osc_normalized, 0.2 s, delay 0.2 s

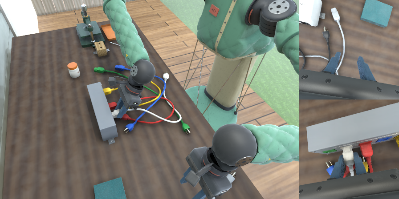R 846 175 49, 50 -10 -86, -19 -98 0, 25. L 830 579 127, 33 -7 -94, -19 -98 0, 46. Camera 1037 682 712, -37 -56 -74, -84 54 1

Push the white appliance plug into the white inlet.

[0.024, -0.004, -0.001, 0.000, 0.000, 0.000, 0.73, 0.004, -0.001, -0.002, 0.000, 0.000, 0.000, 0.16]
